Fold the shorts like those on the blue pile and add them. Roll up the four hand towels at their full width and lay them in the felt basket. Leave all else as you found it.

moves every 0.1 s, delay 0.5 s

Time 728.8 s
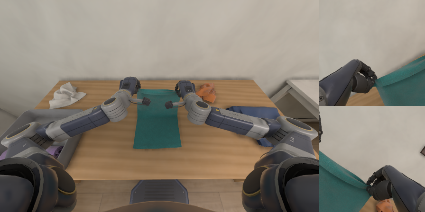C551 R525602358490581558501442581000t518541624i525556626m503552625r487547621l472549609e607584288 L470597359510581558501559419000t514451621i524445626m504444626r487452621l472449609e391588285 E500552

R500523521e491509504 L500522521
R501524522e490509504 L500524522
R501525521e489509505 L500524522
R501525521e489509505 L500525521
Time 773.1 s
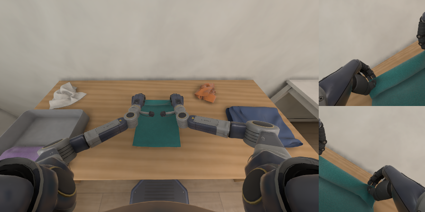C551 R522642375490578562502438579001t516542623i522558626m504558626r487551621l473554609e595597291 L472642376510578562501562421002t516457622i521440625m504440625r487445622l473444610e402609278 E500552

R501504492 L500504491498501500500m501505498
R500501495499500500500 L500502495t501490496i499511496r500501500
L500500498499500500500t501489495i500512496m501506497l500501500
R501500499 Le499497504
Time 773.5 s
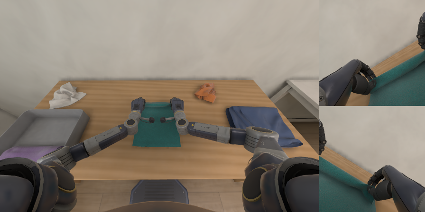C551 R522645369490577563502437577001t516542623i522558626m504558626r487551621l473553609e596600287 L472645369510577563501563422002t516457622i521440626m504440626r487446622l473444610e402612272 E500552

L500499499t501489496r500501500
hold
L499500499501500500500t500490496i499511496m500505498
R501499499504500500500t500508497i499491497m500495498r500501500l500502500 L498499499504499500500t500492497i499510497
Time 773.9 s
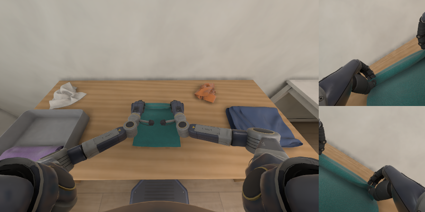C551 R521647365490579560502440580001t516542623i522558626m504558626r487552621l473553609e597600287 L472647366511579560501560420001t516457622i520440626m504441626r487446622l473445610e401612270 E500552

R502498500507501500500t499500500i499496499m500498499r500504500l500505500 L498498500506499500500t500494498i499509497
R502498500500500500500t499494502i499499500m500500499r500506500l500505500 L498498500500500500500t499497499i499508498m500504499r500499500l500499500
R501499500490499499500t499494502r500506500l500506500 L498499500490501501500t499503501i500504499m500502500r500496500l500496500
R501498501485499499500t498494501i500500499 L499498501486501501500t498506501i500502499r500494500l500495500
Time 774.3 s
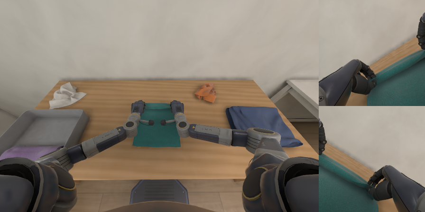C551 R522648365490579560502440580001t516542623i522558626m504558626r487552621l473553609e597600286 L472648365511580560501560420001t517457622i522440626m505441625r487448622l473445610e401612271 E500552

R499498500485499499500t499495500i500501499m500502500r500503500l500504500e504480515 L501498500485501501500t498508501i500500499m500499499r500493500l500494500
R499498499486498500500t499498500 L501499499486501501500t499507501i500498499
R500498499487499500500i500502500 L501498499487502500500i500498500
R500499499488499499500t500501500 L501498499488502500500t500501500e496478521
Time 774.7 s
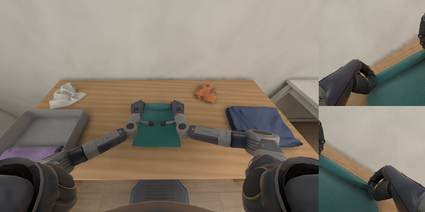C551 R522647366490577563502437578003t516540623i521558626m504558625r487555621l473557609e597601286 L471647366511578562501563422002t517457623i521440626m504441626r487448622l473445610e401613269 E500552

R499499499489499499500t500499500i500503501m500502501r500502500l500502500 L500499499489501501500t500501500i500498500m500498500r500498500l500497500
R500499500490499499500i500502500m500502500 L500500500490501501500
R500499500491499500500 L500499500491501500500
R500499500491499500500e498483510 L500499499491501500500
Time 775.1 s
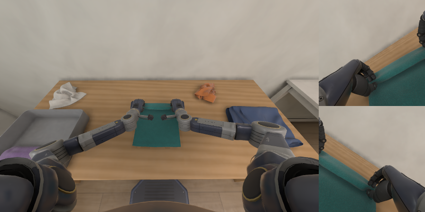C551 R522647365490589544500456590010t515533624i521558625m504559625r487559621l473562609e599593291 L471647365510589544499544410009t515465624i521441625m504441625r487441622l473439610e398605278 E500552

R500499499491499499500t500497500i500503500m500503500r500503500l500502500 L500499499491501501500t500503500i500498500m500497500r500498500l500498500
R500500499489499499500 L500499499489501501500
R500500499488499500500t500496500i500504500m500503500r500504500l500504500 L500500499488501501500t500504500i500496500m500496500r500496500l500496500
R500499499488499500500m500503500r500503500 L500500499488501501500t500503500e504482516
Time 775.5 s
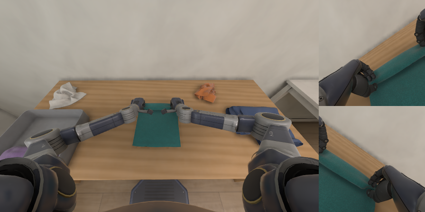C551 R522647365491596528498472596013t515533625i521561626m504561625r487561621l473563609e598586295 L471647365510596528497528404013t515467624i521439625m504439625r487439622l473436610e397597285 E500552

R500499499490499499500t501497500i500502500l500503500 L500499498490501500500i500497500m500498500r500497500
R500498498494499499500e495489507 L500498499494500500500
R500497498497500500500 L500497499497500500500
R500496498498500500500 L500496499498500500500
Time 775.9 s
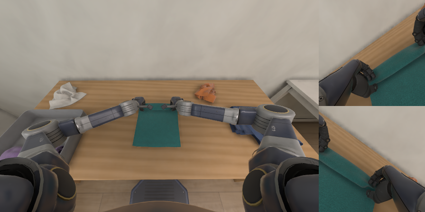C551 R522648364491598516497484599016t515531625i521562625m504563625r487563621l473565609e597579300 L471648364510598516496516401016t515469624i521438625m504438625r487437622l473435610e397590291 E500552

R500496499 L500495499
R500495500 L500495499
R500494500501500500500 L500495500501500500500
R500494500502500500500 L500494500
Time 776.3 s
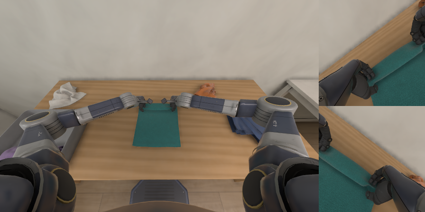C551 R522647363491600499495501600024t515527625i521566625m504566625r487566621l472569609e596573303 L471647364509600499494499400023t515472624i521434625m504434625r487433622l473432610e398584296 E500552

R500494500t500499500i500501500m500501500r500501500l500501500 L500494500502500500500t500502500i500499500m500499500r500499500l500499500
R500493503502500500500 L500493503502500500500
R501491507503500500500i500502500m500502500r500502500l500502500 L500492506502500500500i500498500m500498500r500499500l500498500
R501491508t500499500l500501500 L500491508503500500500
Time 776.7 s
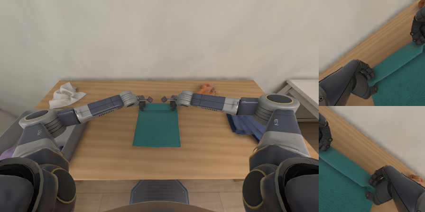C551 R522646363491600497495503600024t515527625i521566625m504566625r487566621l472569609e595572303 L471646363509600497494497400024t515472624i521434625m504434625r487433622l473432610e398583296 E500552

R500492507502501501500 L500491508e502494504
R499494504 L500494504501499500500e502494504
R500497501501500500500
R500499499
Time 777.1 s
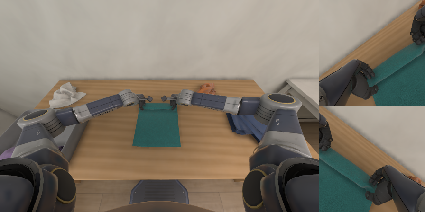C551 R522644364491600499495501600025t515527625i521566625m504567625r487567621l472569609e596571303 L471644364509600499494499400025t515473624i521433625m504433625r487433622l473431610e398583296 E500552

hold
R500501500499500500500t500497500i500503500m500502500r500503500l500503500 L500500501t500503500i500498500m500497500r500497500l500497500
R499505506496500500500 L501505508497501500500
R499509514493499500500i500502500 L502509515493501500500
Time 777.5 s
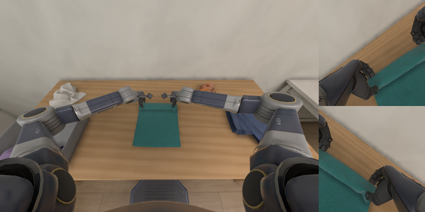C551 R522640368491600502496497600027t515526625i521568625m504568625r487568621l472570609e596570303 L471640368509600502495502400027t515474624i521432625m504432625r487432622l472430610e398581298 E500552

R499511517492499499500e484498511 L501511519492501501500
R499511516492499499500t500502500r501499500l500499500e481500512 L501511518492501501500t501499500i500499500r500501500l500501500
R499511510494500500500t500501500i500499500m500499500e485504508 L501510511494500500500t501495499i500501500m500501500
R499511502496500500500i500501500m500501500r500497500l500497500e491505504 L501510503496500500500t500499500i500502500m500503500r500502500l500502500
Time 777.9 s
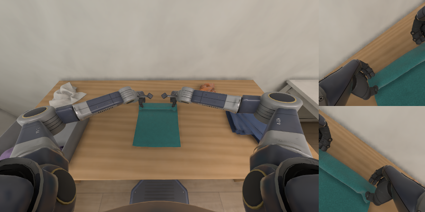C551 R522640368491600502496497600028t515526625i521568625m504568625r487569621l472570609e596570304 L471640368509600502495503400027t515474624i521432625m504432625r487432622l472430610e399581298 E500552

R500512498496499500500t500505499i500498500m500499500r500495500l500495500 L500512499495500500500t500496499i500501500m500501500r500504500l500504500
R500512499495499500500t500501500m500499500r500499500l500499500 L500513498495501500500t501491498i500504499m500502499l500504500
R500508500496500500500t500504499m500499500r500497500l500497500 L500508499497501500500t500499500i499500500m499500500r500504500l500504500
Rt500508498i500497499m500498499r500498500l500498500 L500503500499500500500t500496500i500503500m500502500
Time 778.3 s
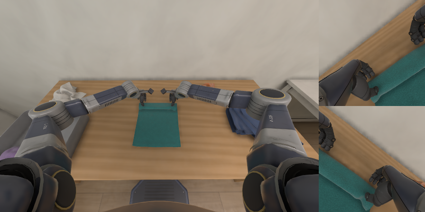C551 R522645374492599490494509599032t515523625i521571625m504570625r487571621l472573609e589570308 L472645375508599490493491401032t515476624i521430625m504429625r487429622l472427610e405580303 E500552

Rt500499500i500499500m500499500r500501500l500502500 Lt501494499i500503500m500502500l500502500
L500501499r500501500
Rt499497501r500501500l500501500 Lt500495499m500502500r500502500l500502500
R501500499t499501500r500496500l500496500 Lt500492498i500504499m500503499l500502500
